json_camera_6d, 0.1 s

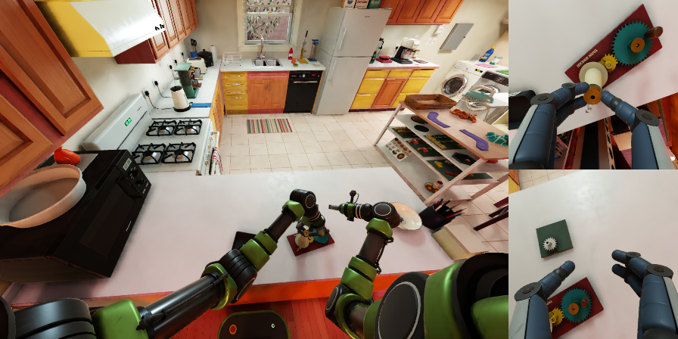R 422 192 843, 6 16 99, 99 13 -8, 54, tips 0 -36 146, 12 35 147, -12 35 147. L 243 292 785, -2 69 72, 89 34 -31, 15, tips 0 18 144, 12 -14 145, -12 -15 145. Base. Camera 1808, 1 -69 -72
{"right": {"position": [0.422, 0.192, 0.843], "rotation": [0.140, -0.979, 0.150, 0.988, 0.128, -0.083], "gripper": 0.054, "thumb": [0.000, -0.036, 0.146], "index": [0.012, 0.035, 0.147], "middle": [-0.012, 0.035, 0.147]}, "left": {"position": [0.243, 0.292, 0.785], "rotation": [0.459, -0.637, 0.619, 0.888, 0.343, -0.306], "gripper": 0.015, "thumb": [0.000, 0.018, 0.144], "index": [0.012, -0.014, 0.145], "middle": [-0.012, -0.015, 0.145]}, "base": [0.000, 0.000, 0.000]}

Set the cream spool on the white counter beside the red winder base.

{"right": {"position": [0.422, 0.192, 0.843], "rotation": [0.140, -0.979, 0.150, 0.988, 0.128, -0.084], "gripper": 0.055, "thumb": [0.000, -0.036, 0.146], "index": [0.012, 0.035, 0.147], "middle": [-0.012, 0.035, 0.147]}, "left": {"position": [0.243, 0.291, 0.784], "rotation": [-0.099, -0.723, 0.684, 0.995, -0.064, 0.076], "gripper": 0.000, "thumb": [0.000, 0.003, 0.138], "index": [0.012, -0.004, 0.141], "middle": [-0.012, -0.005, 0.141]}, "base": [0.000, 0.000, 0.000]}
